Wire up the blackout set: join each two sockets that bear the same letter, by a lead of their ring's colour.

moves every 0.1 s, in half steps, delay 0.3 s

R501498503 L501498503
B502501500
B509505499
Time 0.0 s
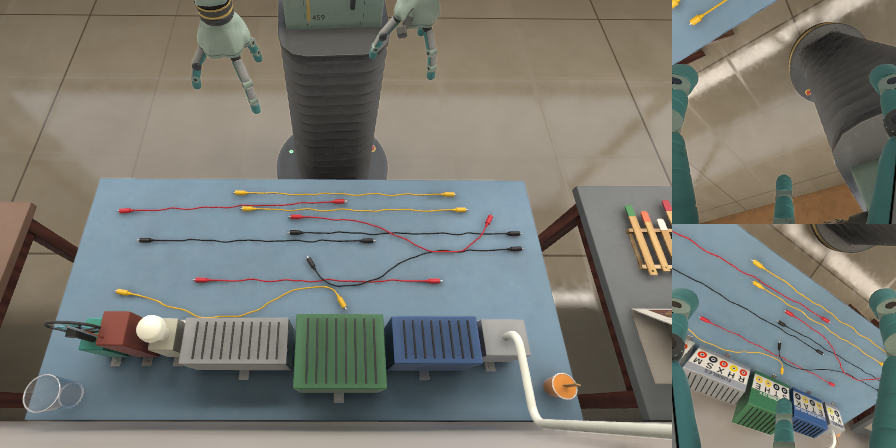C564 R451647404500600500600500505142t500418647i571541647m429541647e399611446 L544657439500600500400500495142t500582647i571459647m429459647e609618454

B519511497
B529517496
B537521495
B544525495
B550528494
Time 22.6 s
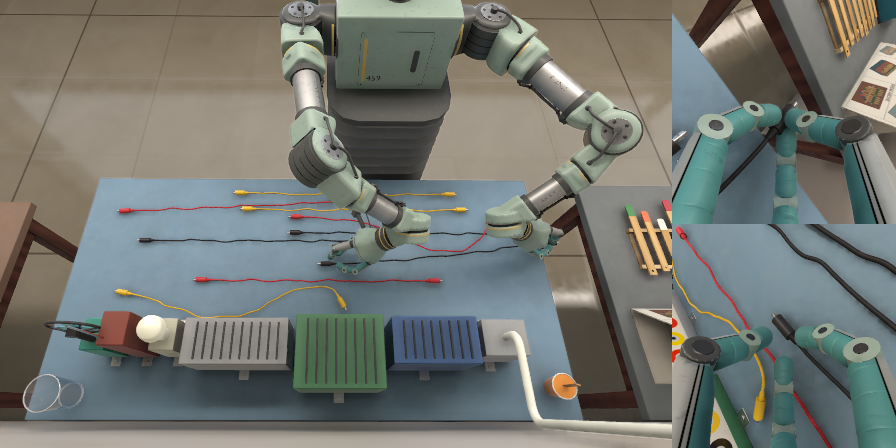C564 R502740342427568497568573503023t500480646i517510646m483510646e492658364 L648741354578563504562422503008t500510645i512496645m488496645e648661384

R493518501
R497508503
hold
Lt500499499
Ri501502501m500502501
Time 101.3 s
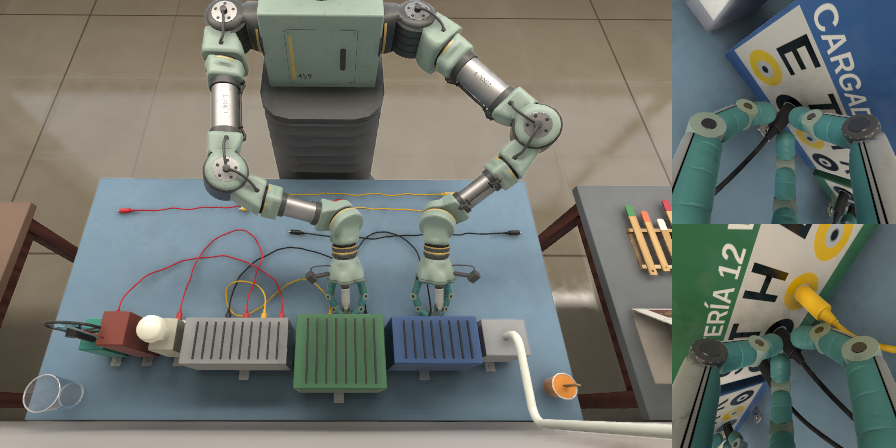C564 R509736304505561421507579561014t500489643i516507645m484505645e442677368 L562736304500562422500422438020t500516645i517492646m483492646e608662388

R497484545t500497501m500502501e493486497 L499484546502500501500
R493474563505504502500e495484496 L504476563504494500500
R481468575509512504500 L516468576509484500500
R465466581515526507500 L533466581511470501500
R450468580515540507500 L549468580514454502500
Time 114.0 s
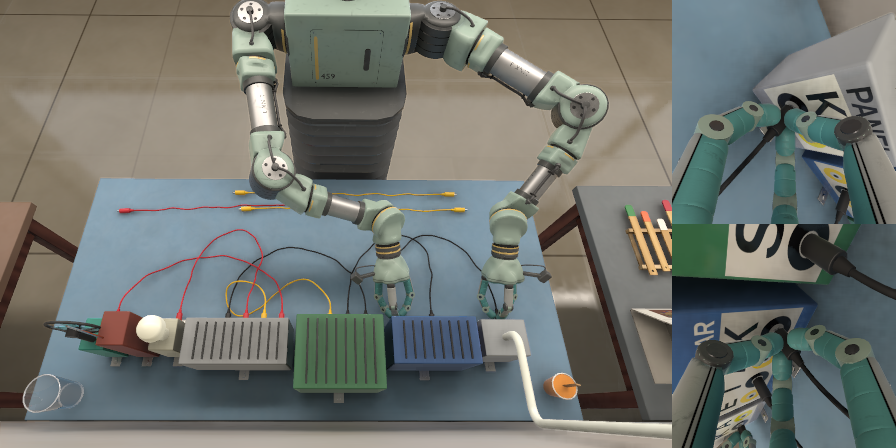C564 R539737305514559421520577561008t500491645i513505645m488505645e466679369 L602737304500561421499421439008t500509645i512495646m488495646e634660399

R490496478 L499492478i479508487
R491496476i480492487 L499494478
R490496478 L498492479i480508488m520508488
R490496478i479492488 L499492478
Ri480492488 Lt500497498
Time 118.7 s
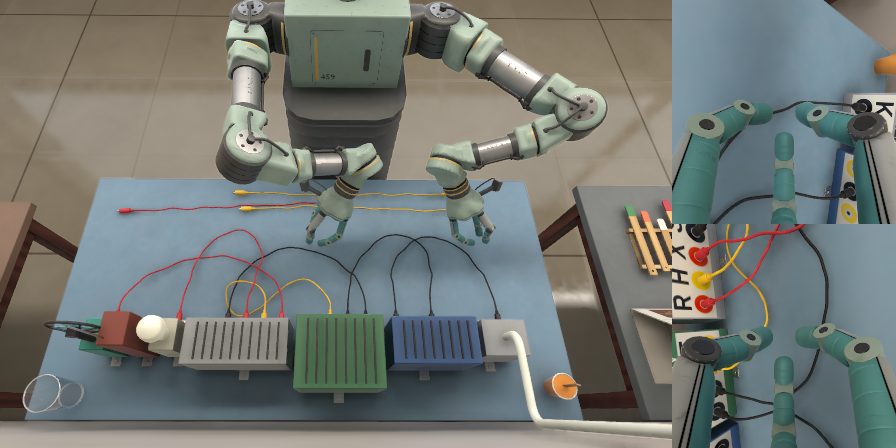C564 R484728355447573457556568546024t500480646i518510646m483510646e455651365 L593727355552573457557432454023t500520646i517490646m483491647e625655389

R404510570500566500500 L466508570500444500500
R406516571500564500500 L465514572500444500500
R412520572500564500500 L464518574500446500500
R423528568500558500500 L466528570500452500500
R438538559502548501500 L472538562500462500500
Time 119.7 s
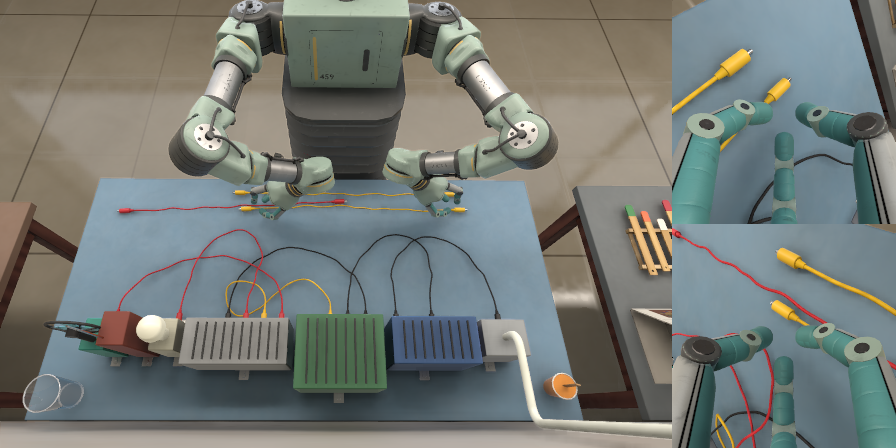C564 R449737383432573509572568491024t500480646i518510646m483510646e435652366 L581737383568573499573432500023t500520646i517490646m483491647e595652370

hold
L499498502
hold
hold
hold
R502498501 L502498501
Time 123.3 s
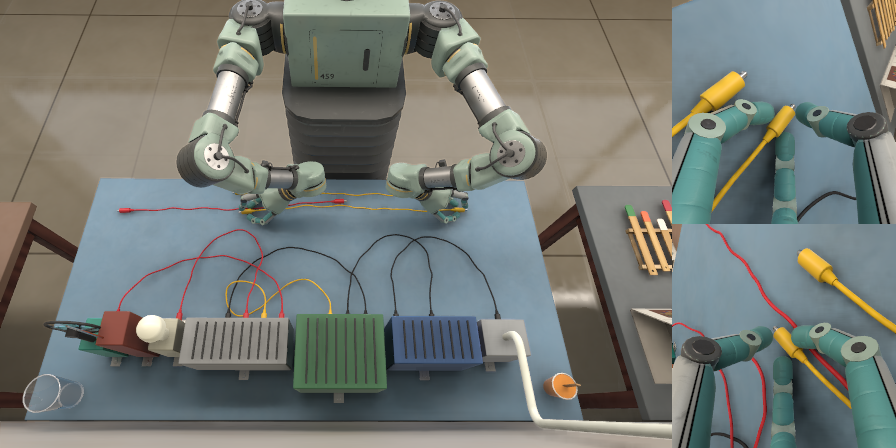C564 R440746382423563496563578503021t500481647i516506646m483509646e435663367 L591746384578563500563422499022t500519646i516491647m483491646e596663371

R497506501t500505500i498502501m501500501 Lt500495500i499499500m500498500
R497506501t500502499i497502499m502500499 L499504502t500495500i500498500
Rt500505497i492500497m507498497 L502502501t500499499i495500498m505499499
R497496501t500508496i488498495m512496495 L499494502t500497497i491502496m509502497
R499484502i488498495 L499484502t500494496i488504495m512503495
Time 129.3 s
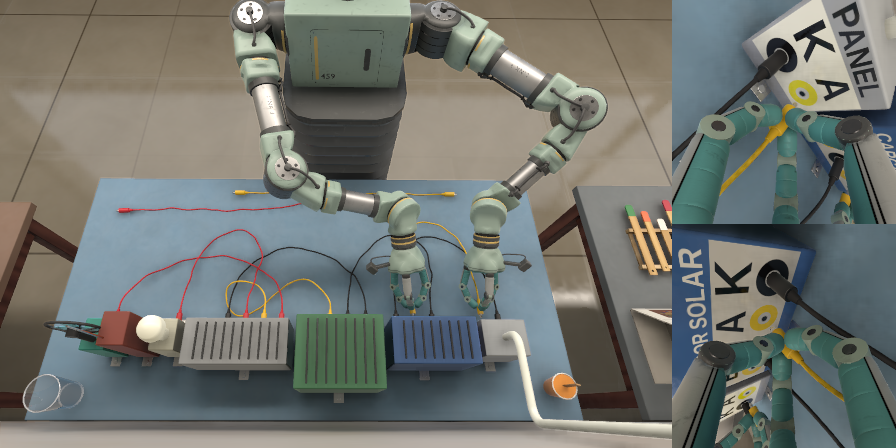C564 R549736310516561422526573563007t500492645i512503645m487505646e473681371 L592736309499560420500420440008t500510645i512496646m487496645e633662399

R498496486 L498496486
R497496488 L499496488
R495496491 L498496490
R495496491 L498496490
R494496489 L496496489
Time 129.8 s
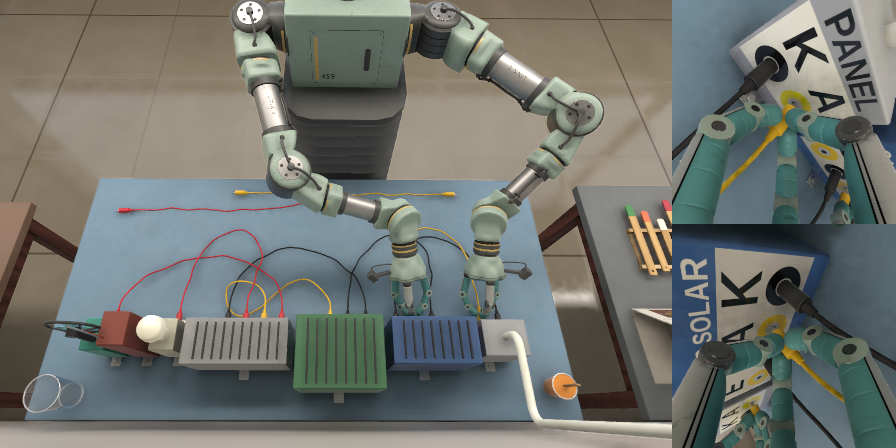C564 R549737306516561422526573563006t500492645i511503645m488505646e475680371 L592737305499560420500420440008t500510645i512496646m487496645e631662396

R495496487 L496494489i487503493
L498494490
hold
hold
hold
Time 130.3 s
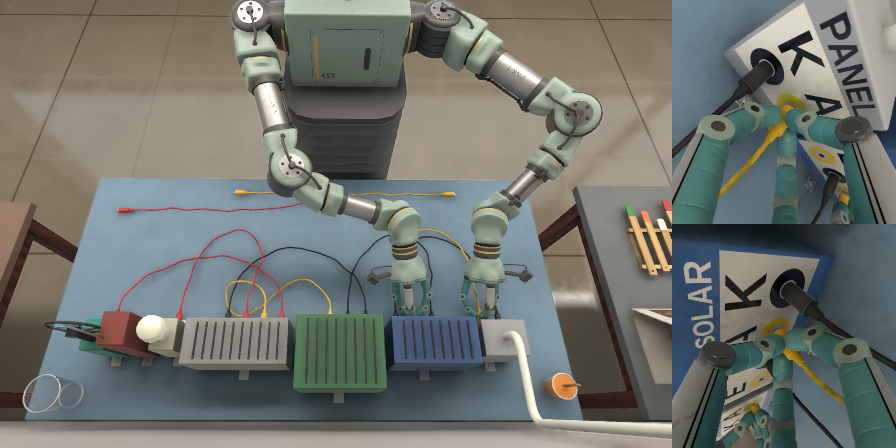C564 R550736305517561423526573563006t500493645i511503645m488506646e475680371 L592736304499560420500420440007t500510645i512496645m487496645e630661395

hold
R492498488t500508496i484494492m516492491
R490500482t500510495i481492490m519490489
R490500478t500509494i481492489m519490488
R489498475
R490498478t500508495
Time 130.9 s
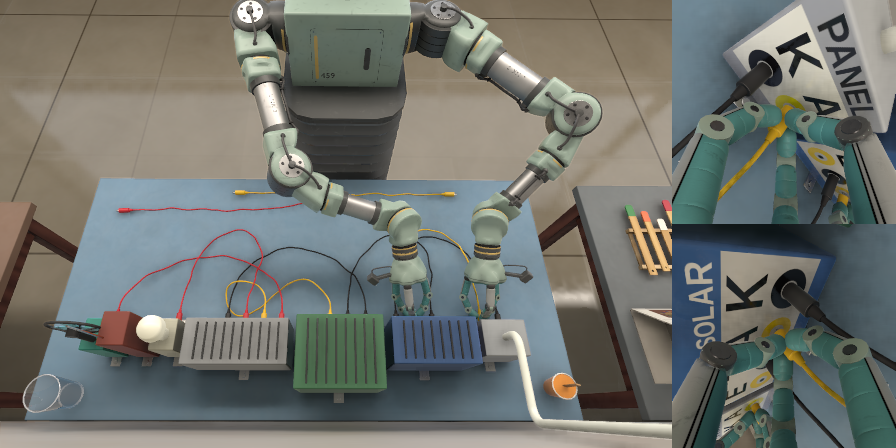C564 R550736304517561423525573564004t500495644i511504645m488506646e475680371 L592736304499560420500420440007t500509645i512496645m487495645e630661395

R488496479
hold
hold
R493496497 L497496501
R496496509 L498496505
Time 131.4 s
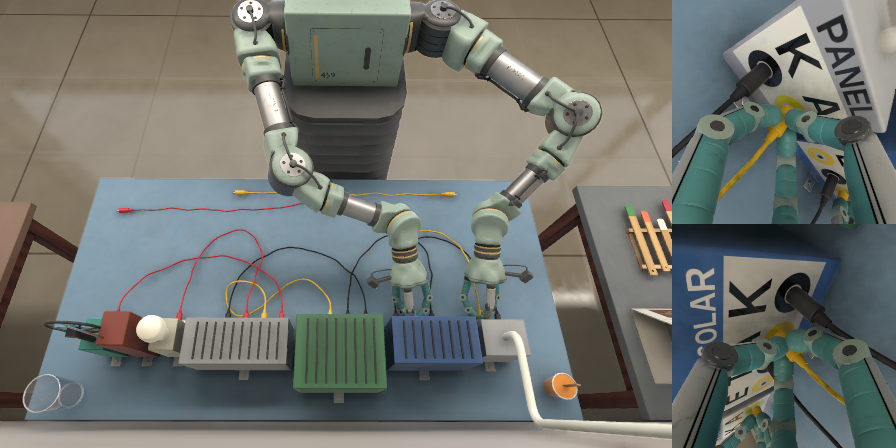C564 R550736303517562423525573564004t500496643i511504645m488507646e476680371 L592736304499560420500420440007t500509645i512496645m487495645e630662395

R497496512 L497496507
R498496510
Lm513504493
hold
Lm514504493
L497494501t500498499i484504492m516505492
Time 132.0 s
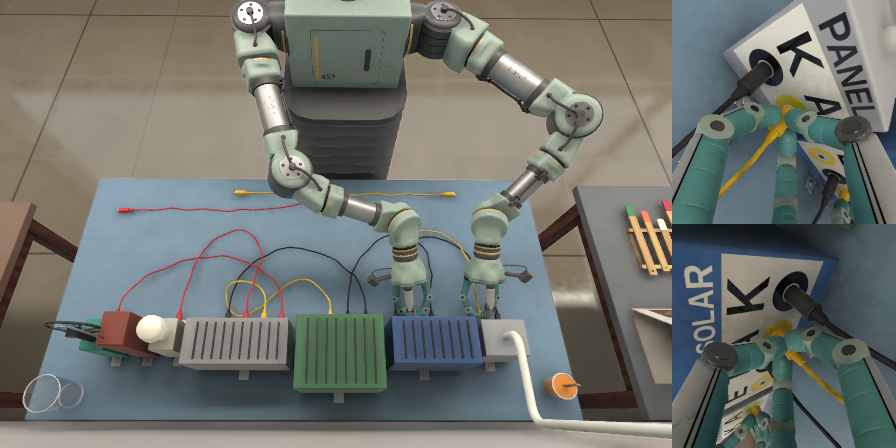C564 R550737304516561423526573563004t500495644i510503645m488505646e475680371 L591737304499560420500420440008t500510645i512496645m487496645e631662395

L499496493t500494497i480507488m520508488
L499496484t500493496i479507487m521508487
L501496478t500494497
L501494478
L501494478t500496498i480507488
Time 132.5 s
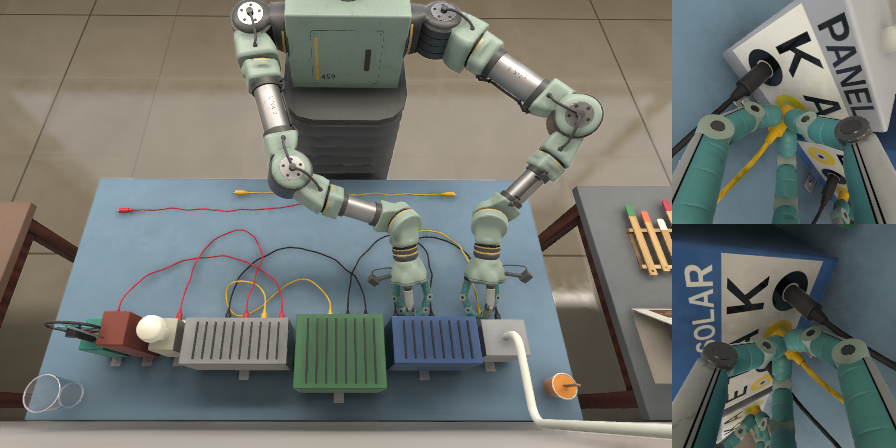C564 R550736304516561422526573563004t500495644i510502645m488505646e475680371 L592737303499560420500420440006t500508644i511496645m488496645e630662395

L501494478
Lt500493496i482509490m518508490
L500494480
hold
hold
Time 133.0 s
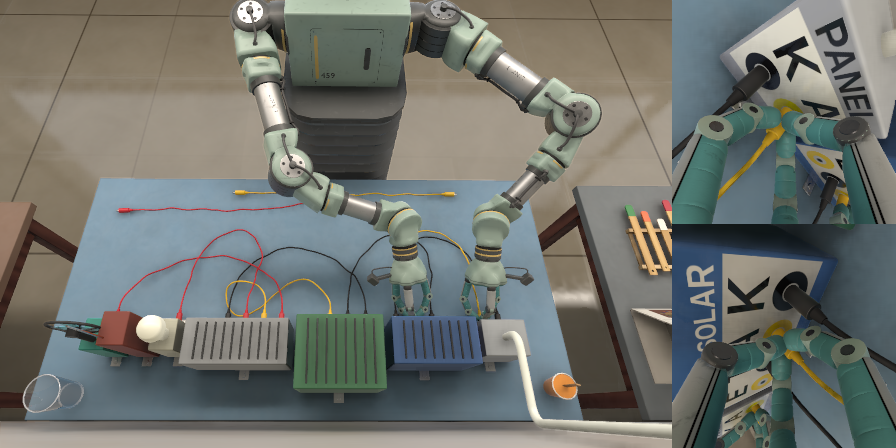C564 R549736304516561422526574563004t500494644i510502645m488504646e476680371 L592737302499560420500420440005t500506643i511494645m488494645e629661394

L500496496
L498496508
L498496510
hold
Ri482494490m519492489
Rt500507496i484495492m517493491 Lt500492495i481507489
Ri483494491m518492490
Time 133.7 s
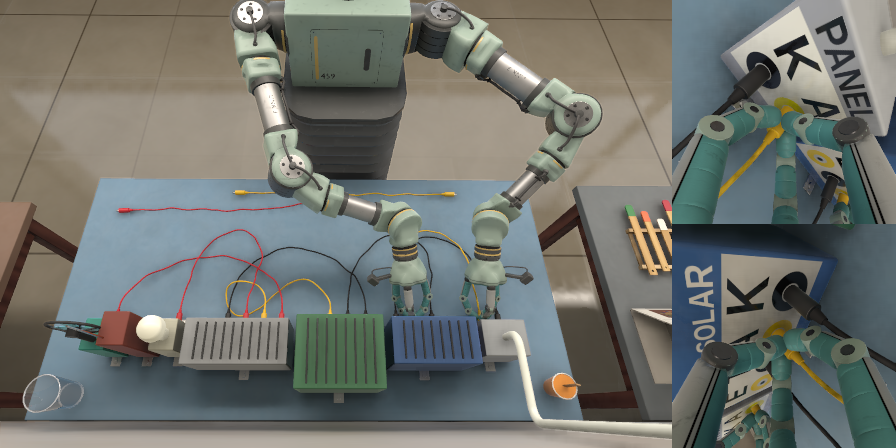C564 R549737304516561422526573563004t500494644i510502645m488504646e475680371 L591737303499560420500420440005t500507643i511496645m488496645e630662395

Rt500508495i483494490 Lt500494496i486506492m513505493
Rt500503498i488497494m513495493 Lt500498499i495502498m505502498
Rt500493501i498503499m503501498 Lt500501500i501500500m499500500
Rt500487502i506507501m496505500 Lt500502500i502499500m498499500
Rt500487502i506508501m495506500 Lt500503500i502499500m498498500
Rt500492502i506508501m495505501 Lt500504500i503498499m497498499
Ri505507501m497502501
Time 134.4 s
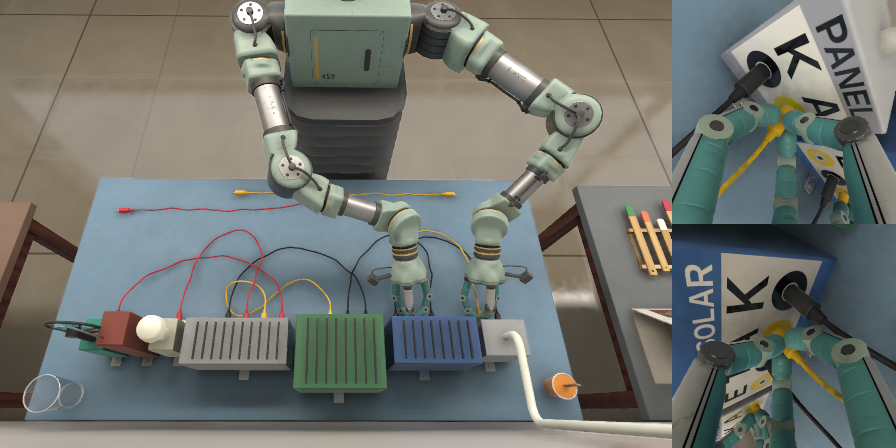C564 R549736304516561422526573563011t500488645i513504646m486506646e475680371 L591736303499559420500420441009t500508644i513495646m486495646e630662395

Rm499500500 Lt500504501i502498500m499499500
Ri503503501 L498496504t500505502i501498501m500498501
R498496510 L497496512t500506502i501498501m500498501
R497492521 L499492522t500505502i501498501m500498501e505492504
R496486538501498503500i501500500 L499488541503500499500m499499501
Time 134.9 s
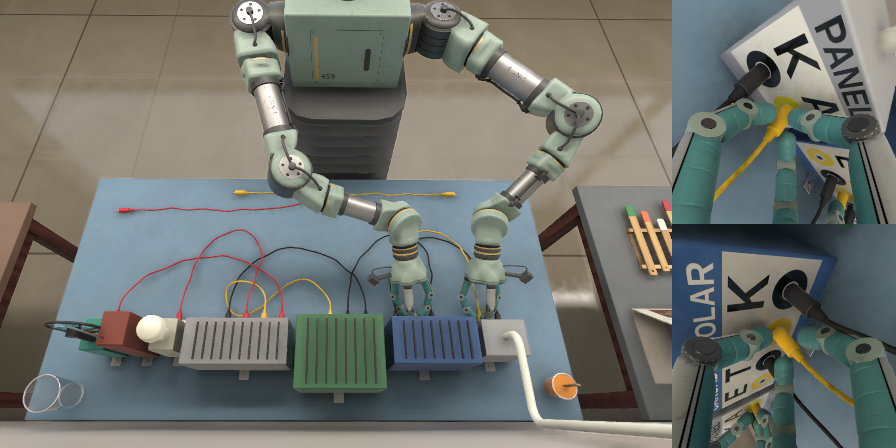C564 R550736304516561422526573563025t500480647i518512647m483510646e475680371 L591736303499559420500420441017t500514645i516493646m483493645e630662395

R492480551502498505500e488486492 L498480556503498499500t500502501
R474474565503498512500i500499500 L491474573507492499500
R447472573505502518500i499498500 L484470578511484501500i500499500m500499500
R409472573508510521500i498498500 L473470578513474501500
R381474568511518520500 L464474574513464501500
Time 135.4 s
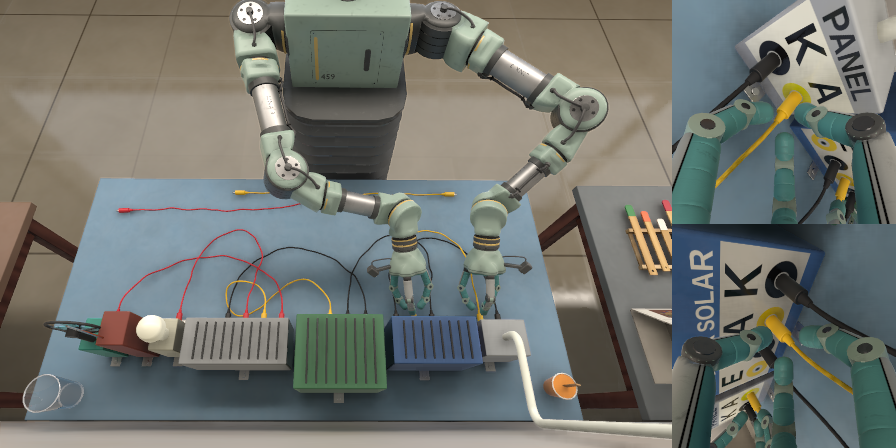C564 R549734312515562423523573564026t500480647i519512647m483510646e472678370 L591734312500561421500421439023t500519647i517491646m483491646e634659399

R360478561511526518500e423476487 L458478569511458501500
R353480558512530517500 L456480563511456501500
R349484556510534516500 L455482561510454502500
R350484554511536514500 L452484557509454504500e432492432
R350486554510538511500 L450486556507452503500e420486424
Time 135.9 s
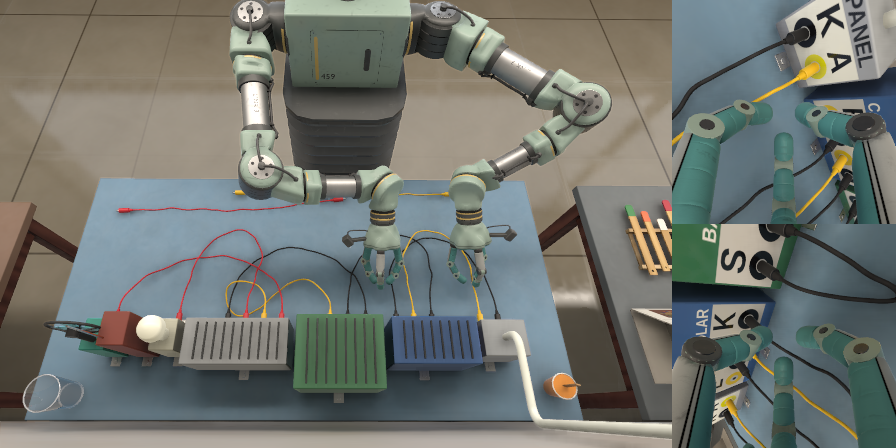C564 R524729326497568427521572566024t500480647i517510647m483510646e457674367 L585729328519568429518426435023t500519647i517490646m483490646e631657396

R349486552509540509500 L448486555505452502500
R347490551508542506500 L446486555504452502500
R348490549508544506500 L444488556504452502500
R348490549507546503500 L442490555504452502500
R350490550505548502500 L442490555502450501500
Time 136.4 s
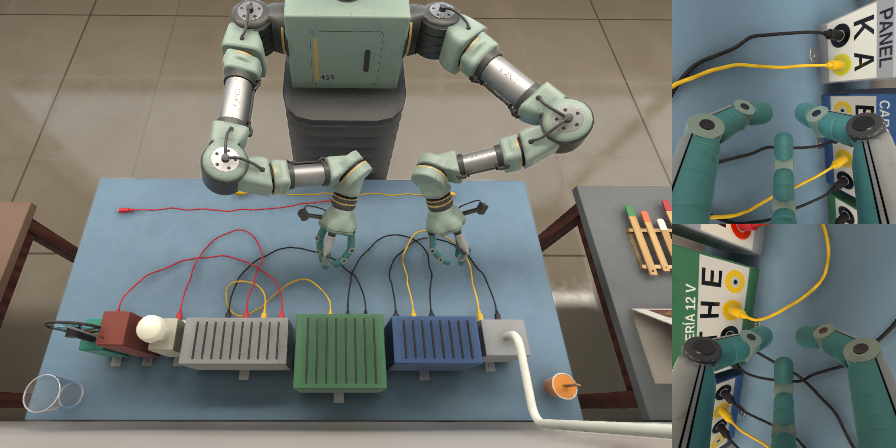C564 R491727338473572436533569564024t500480647i517510647m483510646e440665366 L575727340539572443542431441023t500519647i517490646m483490646e615654381

R349492552504550502500e416458521 L442490555502450501500
R349494552502552501500 L439490556500448500500
R349496552502552501500 L437492557500448500500
R351498551500552500500e408480543 L436498559500448500500
R355498552502552501500e404486551 L434498558502450501500
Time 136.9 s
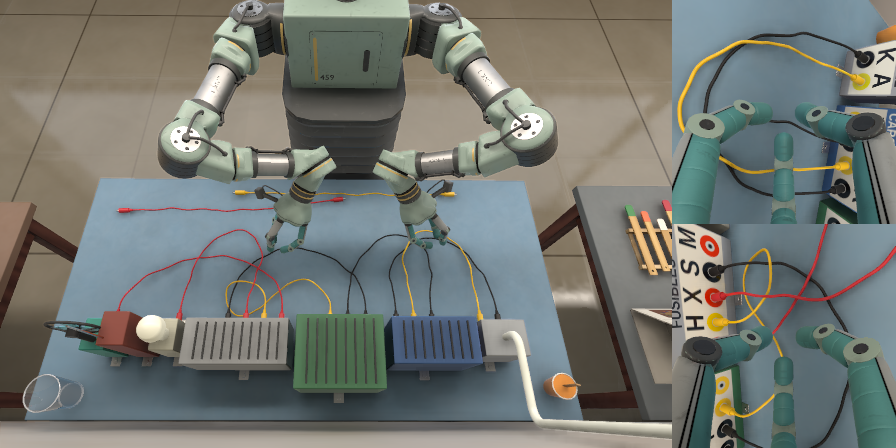C564 R458726349452574452553568552024t500480647i517510647m483510646e423653370 L564725352556573461561432459023t500519647i517490646m483490646e589644368

R357496553499552502500e398488559 L431498559502450501500
R360498555501552503500e399496566 L429498560502450501500
R366500553499550502500e404496570 L429500560500450500500
R384504550502544501500e419502566 L437504555500456500500
R407504541500536500500e437500557 L448504547500464500500
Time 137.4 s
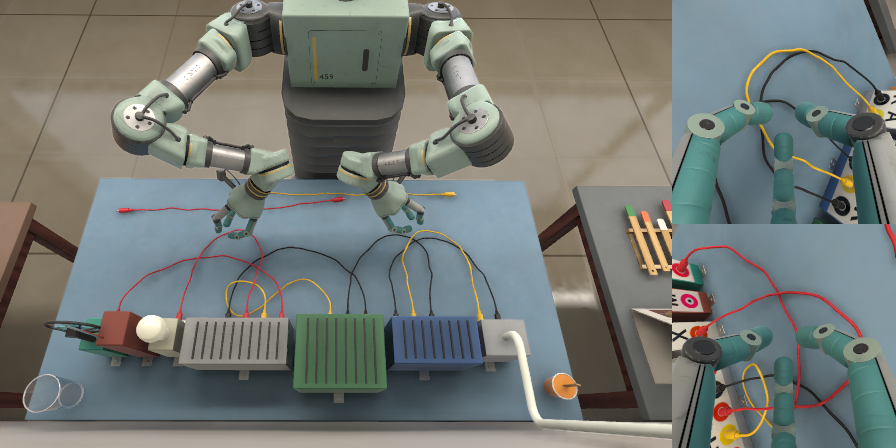C564 R425726360438574474568568528024t500480647i517510647m483510646e401649381 L549725365567573485571432485023t500519647i517490646m483490646e564638365

R439506532500526500500e460508539 L466508535499476502500
R468506523e476510524 L481508527499486502500
R489502515499506502500
L500502509502498501500
hold
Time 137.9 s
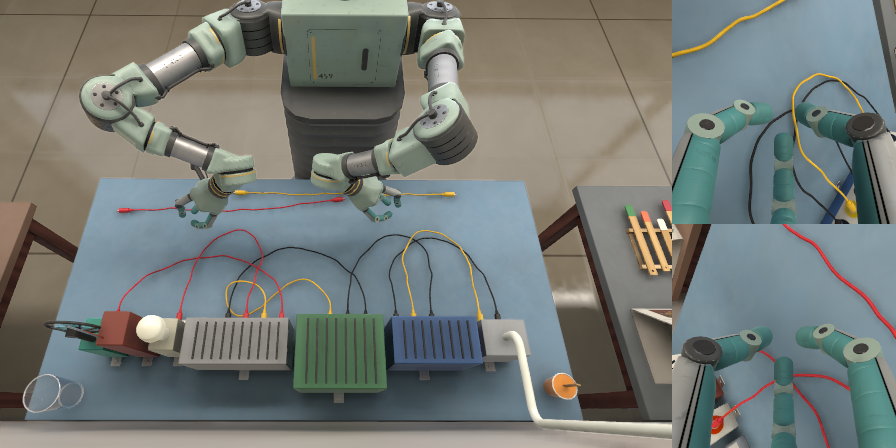C564 R405728369433574491573567510024t500480647i517510647m483510646e387649393 L538726375568573502573432503023t500519647i517490646m483490646e551638366

hold
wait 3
R504498502 L504498502
R506498501 L506498501
hold
R505496502
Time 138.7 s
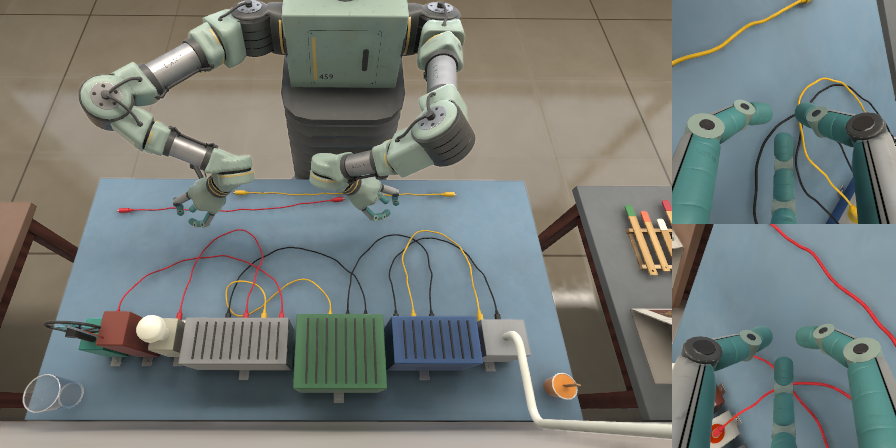C564 R405728370433573491573568509024t500480647i517510647m483510646e387649393 L538727376568573503573432503023t500519647i517490646m483490646e551639366

hold
hold
hold
B499499500
B497491500
B493479500
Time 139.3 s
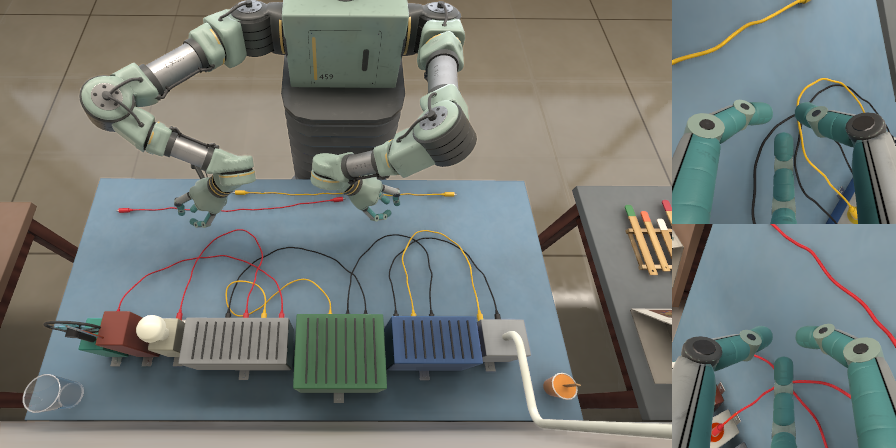C564 R405728370433573491573568509024t500480647i517510647m483510646e387649393 L538727376568573503573432503023t500519647i517490646m483490646e551639366

B489464500
B485453500
B483444500
B482441500
B482442500
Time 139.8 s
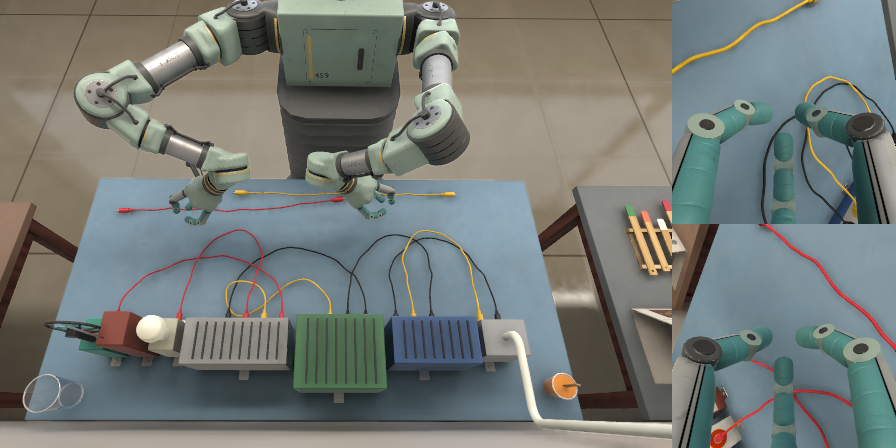C564 R397727372432573491572568509024t500480647i517510647m483510646e375649397 L530727379568574503574432503023t500519647i517490646m483490646e539639370

B484448501
B487457501
B490468500
B494482499
hold
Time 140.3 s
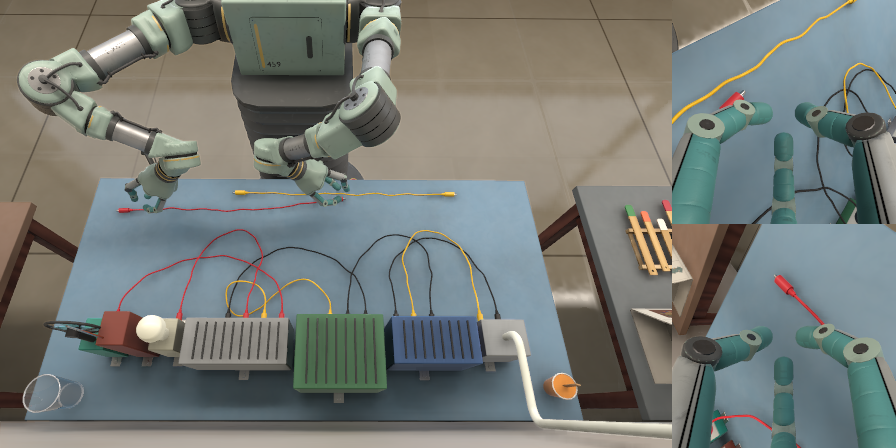C564 R368728382433574491573568509024t500480647i517510647m483510646e349649405 L500727388568573503573432503023t500519647i517490646m483490646e513639378

hold
hold
hold
hold
hold
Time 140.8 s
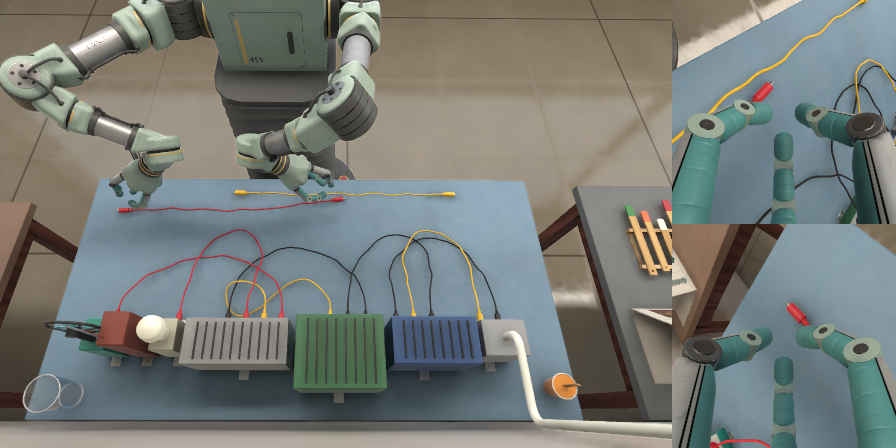C564 R363728383433573491573568509024t500480647i517510647m483510646e344649406 L495727390568573503573432503023t500519647i517490646m483490646e509639379

hold
hold
hold
hold
hold
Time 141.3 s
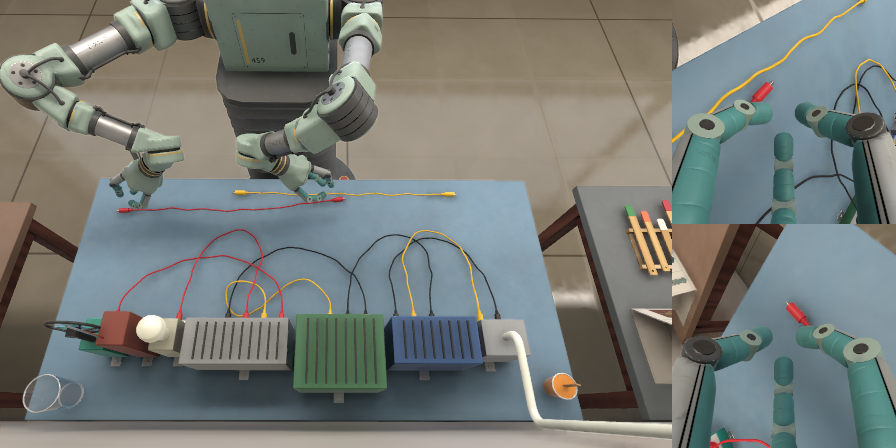C564 R362728384433574491573568509024t500480647i517510647m483510646e344649407 L494727390568573503573432503023t500519647i517490646m483490646e508639380

hold
R497502503 L503502503
R493506501 L507508503
R484518501499502502500 L515520505501498498500
R476526500499502506500 L522530506500498496500
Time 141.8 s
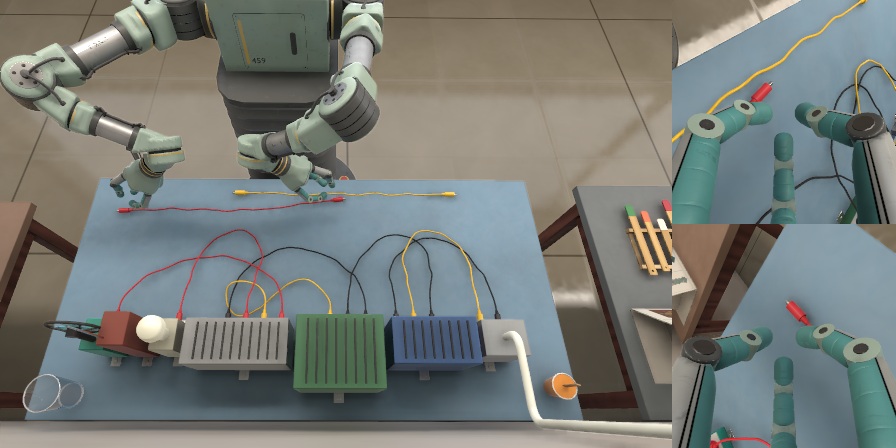C564 R362728383433573491573568509024t500480647i517510647m483510646e344649407 L495727390568573503573432503023t500519647i517490646m483490646e508639380

R469538501499504511500 L525542507501494489500
R465544499500506515500 L524548509500492485500
R465548499498510519500 L523552508501490483500
R470550499498510519500e518552484 L521552507501490483500e476562500
R478546501498508514500e511558494 L517548506500492487500e491566496
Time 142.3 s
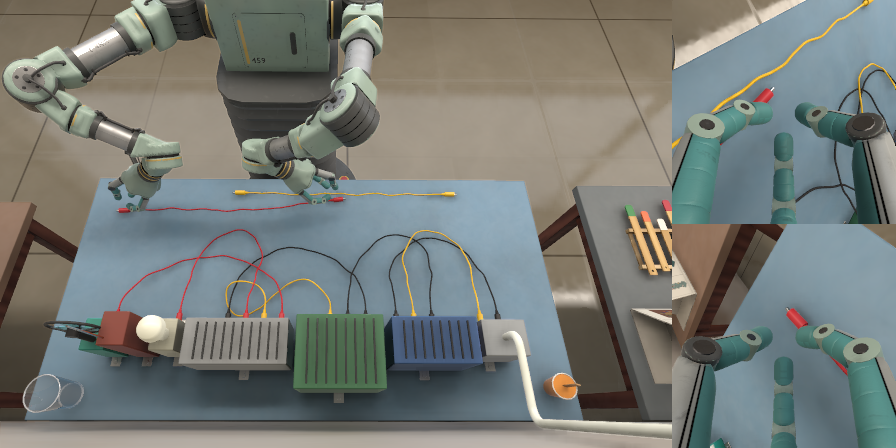C564 R357734383430571492570571508024t500480647i517510647m483510646e343655407 L498733391571570505570429505023t500519647i517490646m483490646e507645379

R488540501e502554505 L511542505e506564496
R495526502 L507530503e512546499
R498516504 L503518503e509528500
R501506503 L503508503
hold
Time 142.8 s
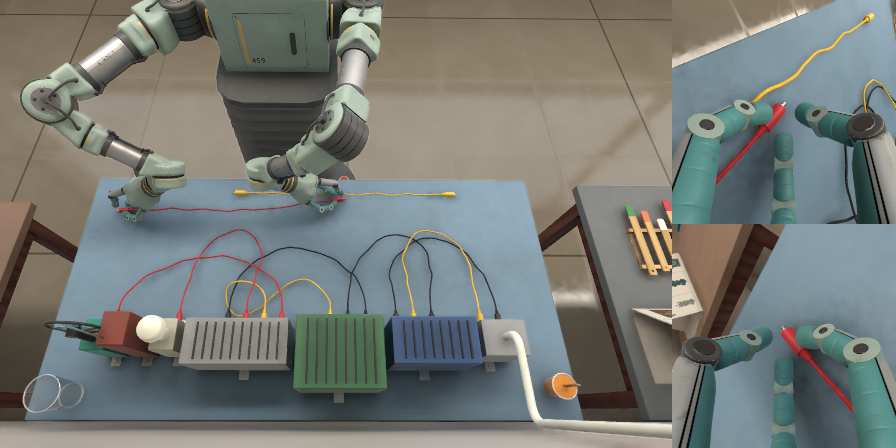C564 R351744383422563496563578503024t500480647i517510647m483510646e345665406 L502744392577563510562422508023t500519647i517490646m483490646e506658379

hold
Rm500502501 Li501498501
hold
Rt500505500i497500501m503500501 Lt500496500i498500501m503501501
R501502503t500506500i496499501m504499501 L504502502t500495500i497501501m504502501
R501504503t500506500i495499500m505499500 L504506502t500495500i496501500m504502500
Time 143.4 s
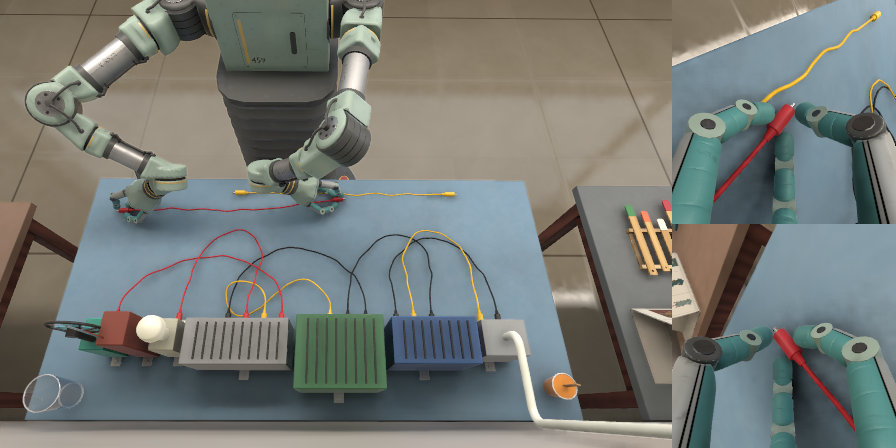C564 R351746383423563495563578503023t500480647i517508646m483508646e345666406 L502745392577563510562422508022t500519647i516492646m483491646e506659379

R501504503t500506500i494499500m505499500 Lt500495500i495501500m505502500
R501504503t500501500i498501500m502501500 L502506501t500495500i495501500m505502500
R501504503t500503498i494500498m506500498 Lt500498499i496499499m504500499
R501502503t500505496i490498495m509498495 Lt500494497i490502496m509503496
R501494503t500508495i488497494m512497494 L504494502t500491495i486504493m514505493
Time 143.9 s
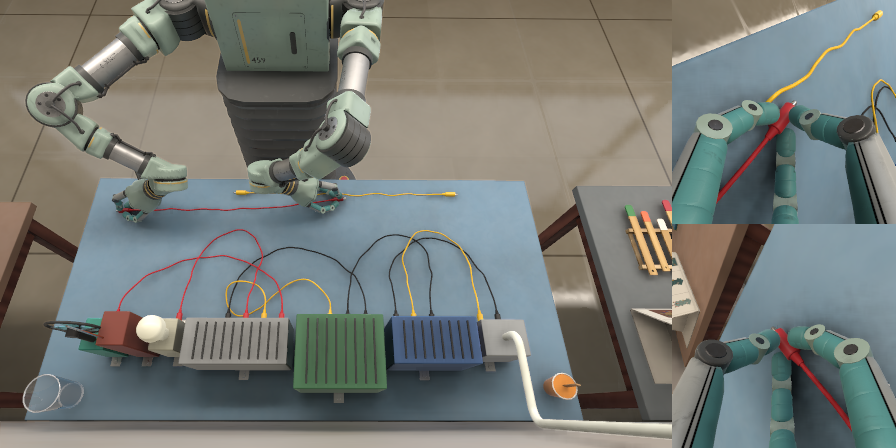C564 R351746383422563495563578503011t500488647i513504647m486505647e345666406 L502746392577563510562422508011t500512647i514496647m487495647e506660379

R503482503t500507497m511498495 L504484502
R505468502t500506497i489498495 L500470500
R507458503t500504498 L497462501t500493497
R507466503m511497495 L497468503
hold
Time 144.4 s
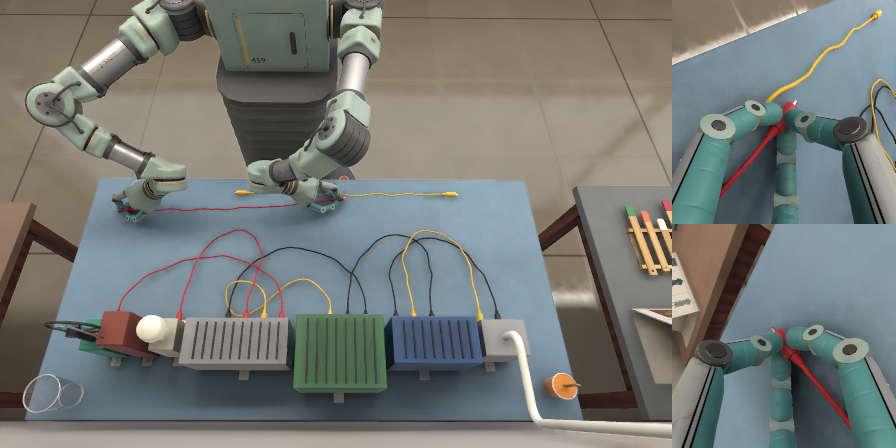C564 R351745383423563495563578503008t500490645i512504646m488504646e345665406 L502745392577563510562422508007t500509645i513497646m488496646e506658379

hold
hold
hold
R503482499 L503484499
R503466493500496500500 L499468493500504500500
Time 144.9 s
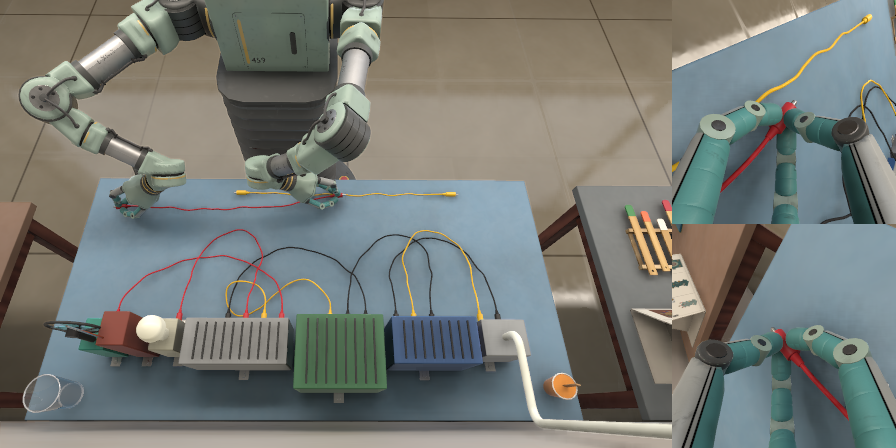C564 R351741383423563495563578503008t500490645i512504646m487504646e345662406 L501741392577563509562422508007t500509646i512497646m488496647e505654379

R506450477500486500500 L488450473500518500500
R511444461500474500500 L475446453500534500500
R517448444499462502500 L458450437500550500500e475470506
R522456437499452502500 L447460429500560500500e471486506
R528468434499448502500 L437472427500566500500e476502504
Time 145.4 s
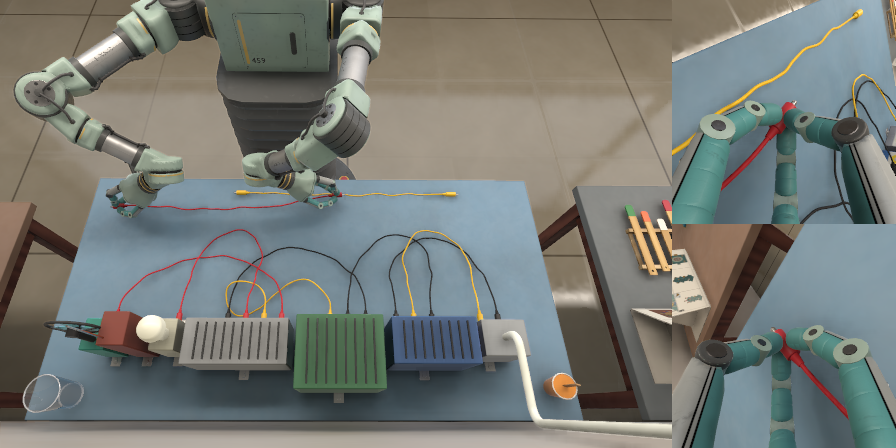C564 R352735379423563490563577508008t500490645i512504646m487504646e344658407 L499734387578563503563422503007t500509646i512497646m488496647e504648379

R532476435500446500500i489497494 L433478425500568500500e479510503
R534484436500446500500 L427484429500570500500e488520501
R535488437500446500500 L424488430500568500500e494532499
R539490439500446500500m512497494 L419492432499568502500e506546496
R542490438500446500500e493502510 L415494430497568501500e515558496
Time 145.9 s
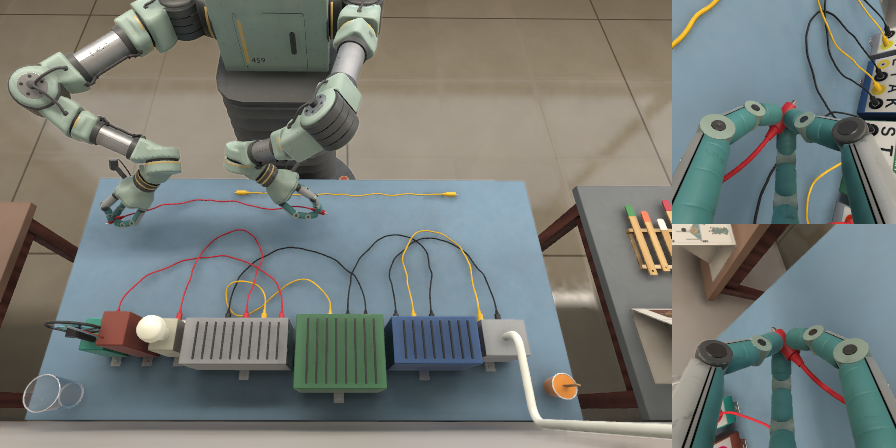C564 R358728364432563463556578530008t500490645i512504646m487504646e341659410 L485728370570563467557422473007t500509646i512497646m488496647e498647380

R546496438500446500500e493506510 L411498431497568503500e522576495
R547498436499444502500e494504508 L407500429496566505500
R549502437499444502500 L401504428494564508500
R550502435497444501500 L400506426493562510500
R551504431498444499500 L396508424492562514500e523578508
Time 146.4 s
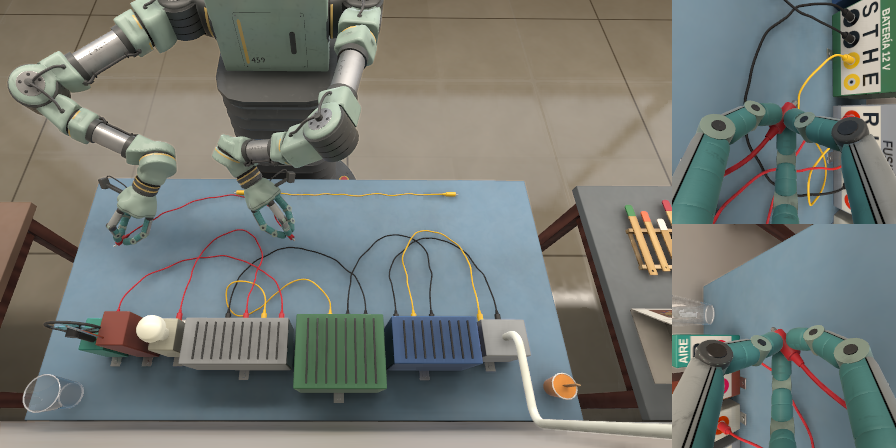C564 R367728349452563439539577550008t500490645i512504646m488504646e339661413 L465727353545563437537423449007t500509646i512497646m488496647e501659379

R553508427498444499500i488497494 L396510419490560517500e513546506
R554512426497444501500 L393512416492556523500
R553514423497446501500t500503498 L397516413494552523500
R544518423497454501500 L413518412495542524500
R535520424498464499500 L432522414497530525500
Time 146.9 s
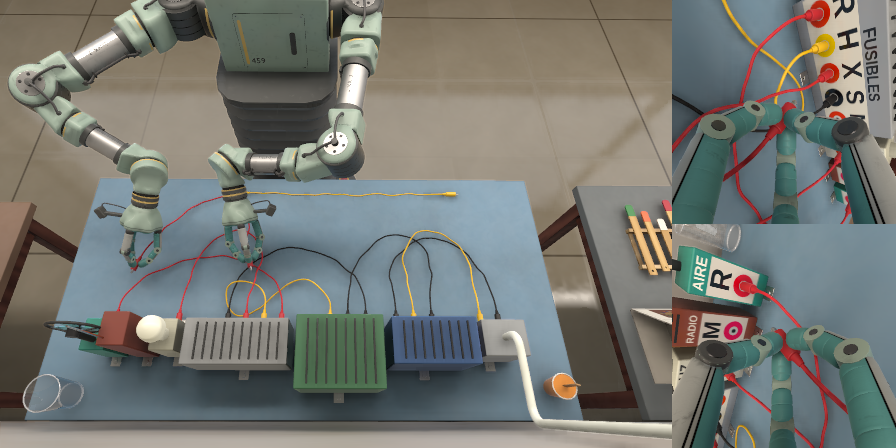C564 R379730333480562424515578560008t500490645i512504646m488504646e339661412 L441730335507562422520422441007t500509646i512497646m488496647e505674381

R523520431498480499500 L461522423499514522500
R511518441498490499500t500503499 L482520434499504517500
R504512458 L497514454499500511500
R502508472 L500508471
L501502487
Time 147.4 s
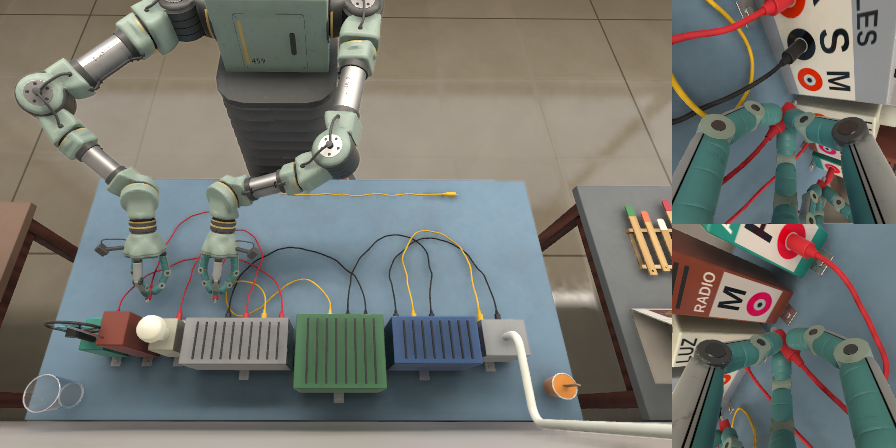C564 R386734316499561421500579561008t500490645i512504646m488504646e344662406 L427734317483559421520424438007t500509646i512497646m488496647e502677382

R502498496i488498494
hold
hold
hold
R502500495 L498500495499498502500
R501502487498500499500 L492500488
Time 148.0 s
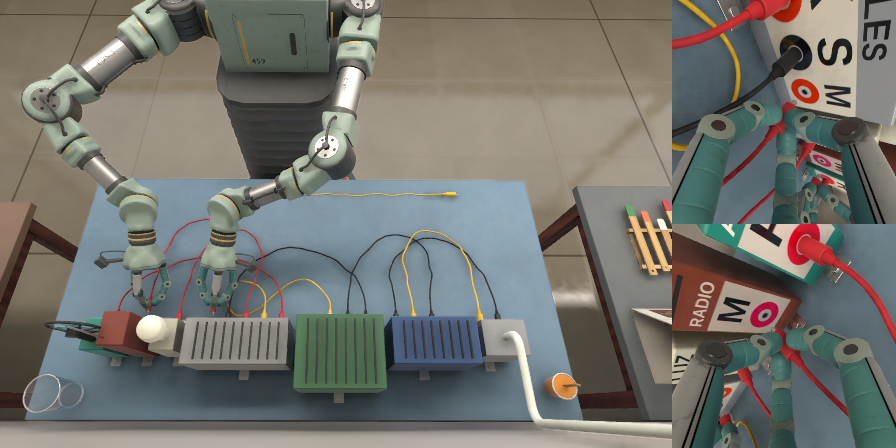C564 R386736312499561421500579561008t500490645i512504645m488504646e346663404 L427736313481559421522424438007t500509646i512497646m488496647e501678382

R503504479e518502484 L491500481
R501500478 L497498479500498500500
R503498479 L500498480
R501496483 L503498484
R502498486 L503496488
R503496488 L503496488
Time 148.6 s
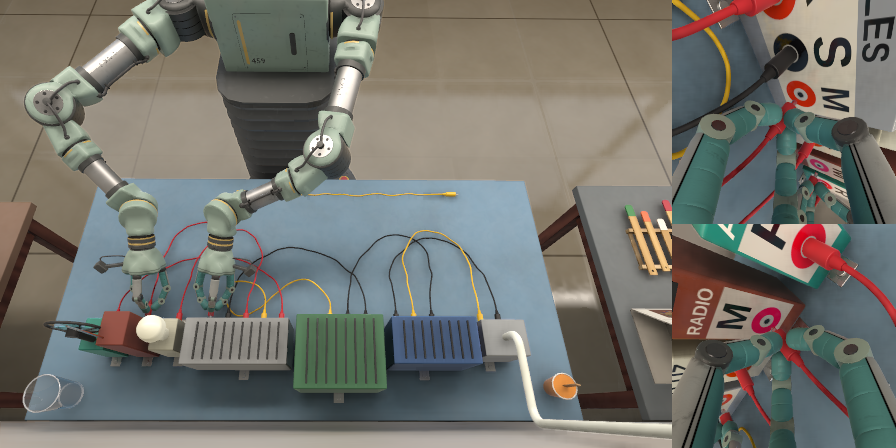C564 R386737309500560420501580560008t500490645i512504645m488504646e349663402 L425736309482558421524424439007t500509646i512497646m488496647e496678383

R502496490 L504496491
R502494490 L505496489
R501496489m512496494 L505496489
R501496487i489496495 L507498490
R500496491
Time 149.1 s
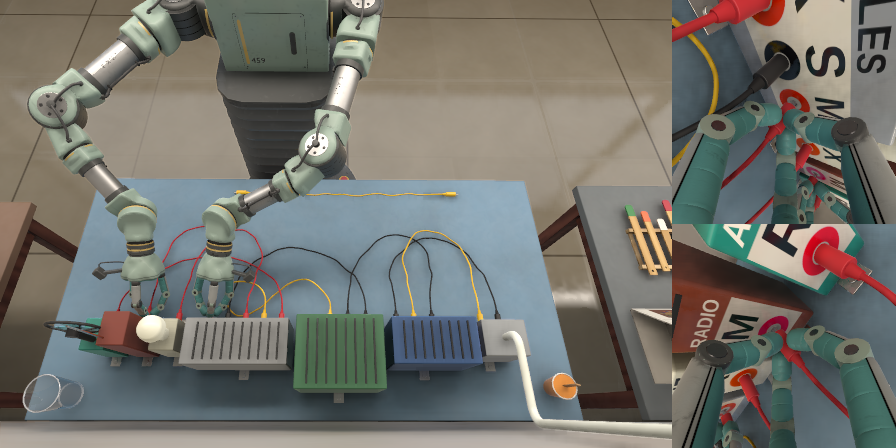C564 R386737306500561420501580561008t500490645i512505645m488505646e351663401 L425736306482559421524425439006t500508645i512496646m488495647e495678384

L508498493
Rt500501500
hold
Ri488496494
Rt500503498i485495492m514494492 Lt500493496i485506492m515507492
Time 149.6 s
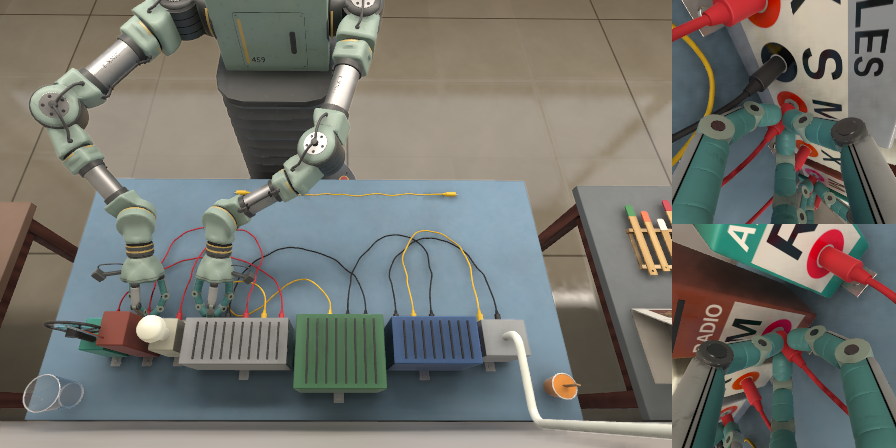C564 R386737305500561421501579561008t500491645i512505646m488505645e352663400 L425736306482559421523425438006t500507645i512496646m488495647e494678384

R502496490t500507496i480492488m519491488 L508496488t500489494i480509489m520510488
R503496484t500507496 L510496483i479509488m520510487
R503496479i480492488m519491488 L510496478t500490494
R503496479 L510496478
R500494480 L509496480
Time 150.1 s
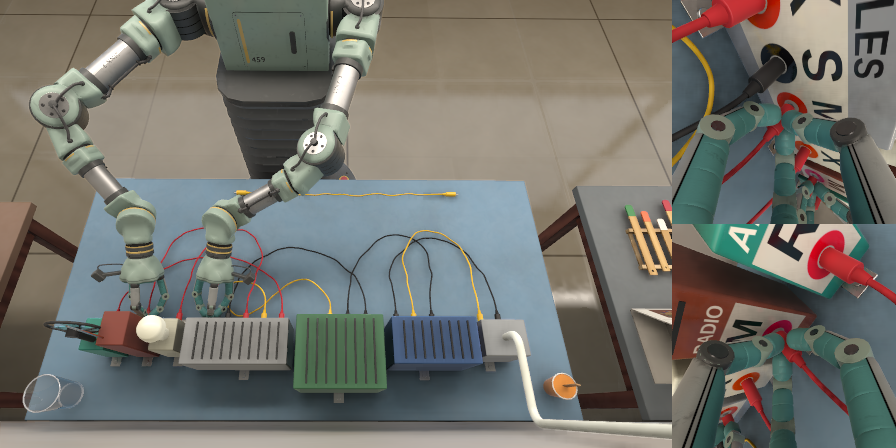C564 R386737304500561421501579561006t500492644i512504645m488505645e352663399 L425736305482559421524425438005t500506644i512496646m489495646e494678384

R500494480t500504498i481492489 L512496479
R500494480
Rt500508495i482491490m518491490
hold
Rt500507496
